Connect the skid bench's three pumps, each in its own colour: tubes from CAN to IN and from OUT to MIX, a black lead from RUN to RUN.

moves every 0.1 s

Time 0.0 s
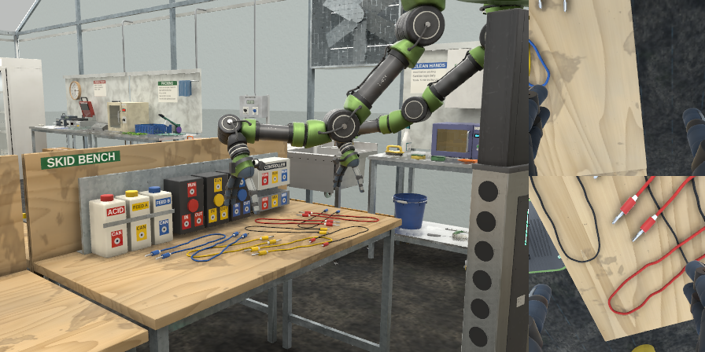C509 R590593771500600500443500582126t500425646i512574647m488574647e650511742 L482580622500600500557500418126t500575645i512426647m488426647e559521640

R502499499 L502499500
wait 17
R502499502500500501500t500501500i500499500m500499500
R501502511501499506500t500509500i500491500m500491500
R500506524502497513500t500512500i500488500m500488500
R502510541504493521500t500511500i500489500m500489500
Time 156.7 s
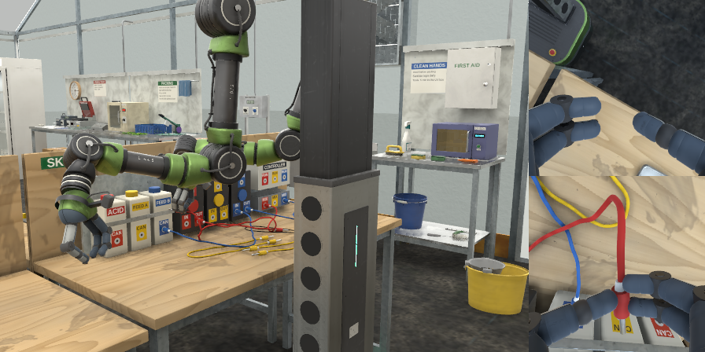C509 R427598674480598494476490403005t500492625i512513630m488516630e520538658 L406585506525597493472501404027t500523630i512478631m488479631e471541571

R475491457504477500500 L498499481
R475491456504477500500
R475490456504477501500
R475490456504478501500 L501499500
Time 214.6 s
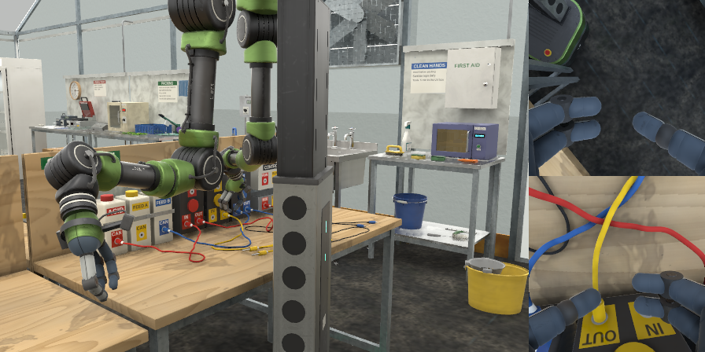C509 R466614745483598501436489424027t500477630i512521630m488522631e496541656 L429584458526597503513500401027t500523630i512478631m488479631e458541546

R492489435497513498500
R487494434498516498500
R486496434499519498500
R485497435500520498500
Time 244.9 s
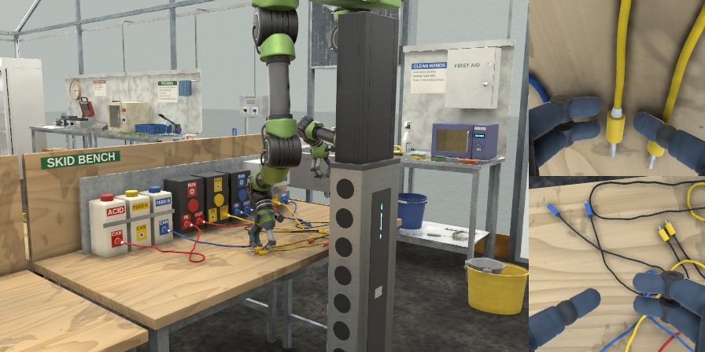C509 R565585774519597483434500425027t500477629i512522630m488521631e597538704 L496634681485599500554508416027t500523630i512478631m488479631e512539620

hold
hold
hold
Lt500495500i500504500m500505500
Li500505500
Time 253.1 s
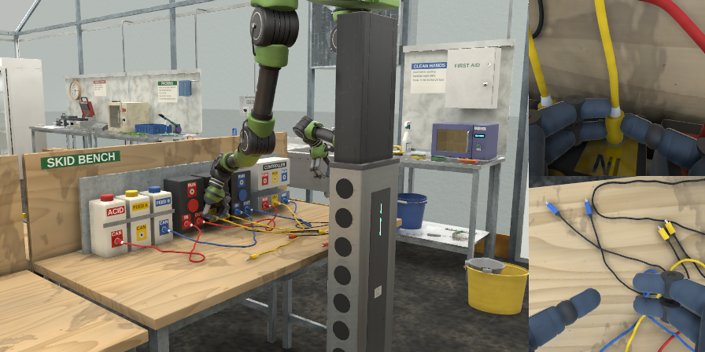C509 R564585775519597483434500425027t500477629i512522630m488521631e597538704 L451624748504597524430520432007t500511626i512488630m488486631e494536672

Lt500490494i500511494m500513493
Lt500488492i500512493m500514492
hold
L500499499
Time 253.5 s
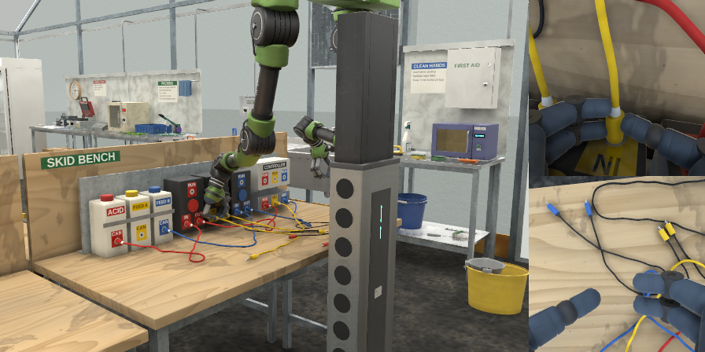C509 R565585774519597483434500425027t500477629i512522630m488521631e597538704 L451624748504597524430520432007t500511626i512488630m488486631e494535672

Lt500488493
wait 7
Lt500490494i500509494m500512493
Lt500499499i500501498m500504497
Lt500509503i500493500m500495499
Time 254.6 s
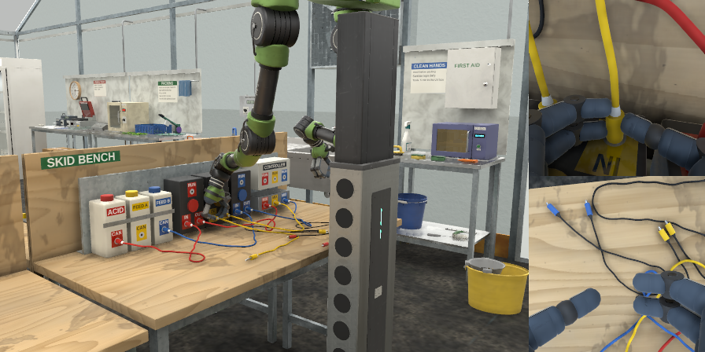C509 R565585774519597483434500425027t500477629i512522630m488521631e597538704 L451623748504597524430520432007t500511626i512488630m488486631e494535672

Lt500511503i500491500m500493499
Lt500512504i500490501m500492500
Lt500506502i500494501
Li500498500m500498500
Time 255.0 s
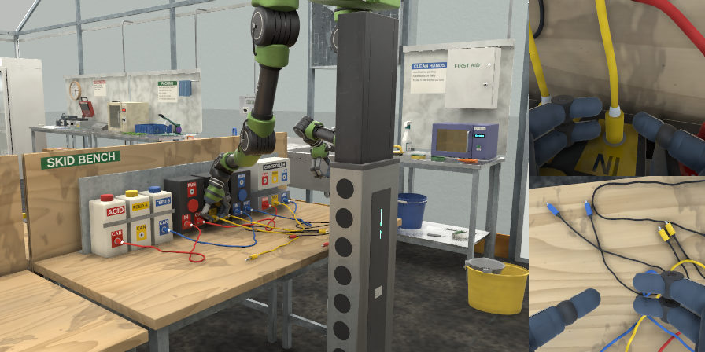C509 R565585774519597483434500425027t500477629i512522630m488521631e597538704 L451623748504597524430520432028t500523630i512478630m488478630e494535672

hold
Lt500499499i500501500
hold
L505495496
L511487489501500501500
L519475479502497501500
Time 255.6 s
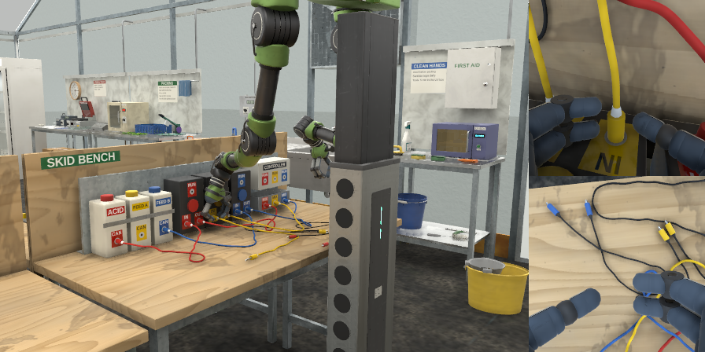C509 R565585774519597483434500425027t500477629i512522630m488521631e597538704 L452622747503597524430520432027t500522629i512479630m488478630e495536670

L524463469503492502500
L527458459504484502500
L527458452506476503500
L526465448507469502500
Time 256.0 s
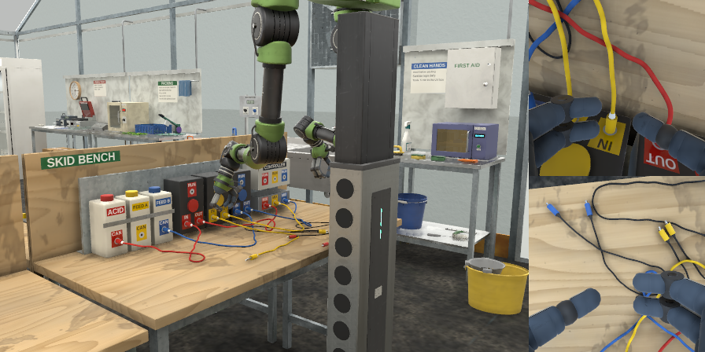C509 R565585774519597483434500425027t500477629i512522630m488521631e597538704 L461608734496596529441521422027t500522629i512479630m488478630e504541651

L524474447507465501500
L523483447507463500500
L523491447507462499500
L522496447508462498500
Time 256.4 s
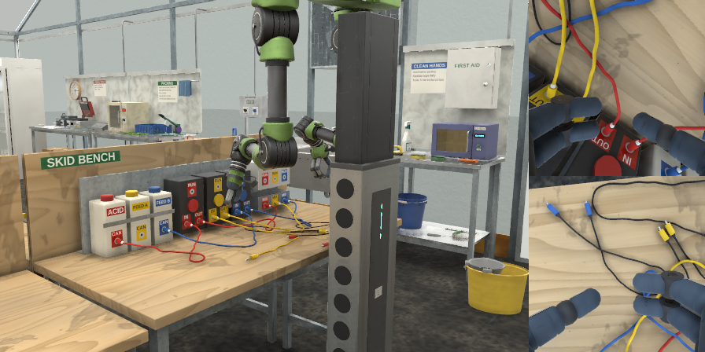C509 R565585774519597483434500425027t500477629i512522630m488521631e597538704 L469601716481593533479529406027t500522629i512479630m488478630e510541632

L522499448508463497500
L522500449507463496500
L522500449505463494500
L522500448503463492500
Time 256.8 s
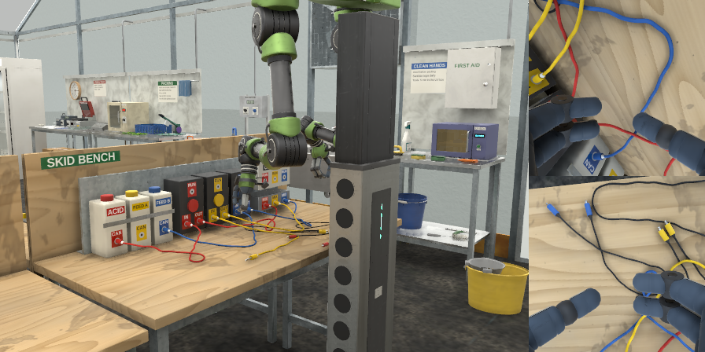C509 R565585774519597483434500425027t500477629i512522630m488521631e597538704 L476601697471591530524537410027t500522629i512479630m488478630e516537615

L522501446502463491500
L523507445500464491500
L523515444497465490500
L522523448493471489500
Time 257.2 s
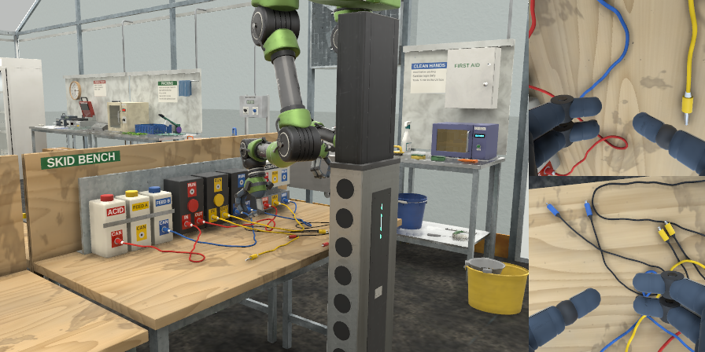C509 R565585774519597483434500425027t500477629i512522630m488521631e597538704 L484603678470594517564533431027t500522629i512479630m488478630e525532603

L519529453490478489500
L515529463488486489500
L512526470487493490500
L508518481490498492500
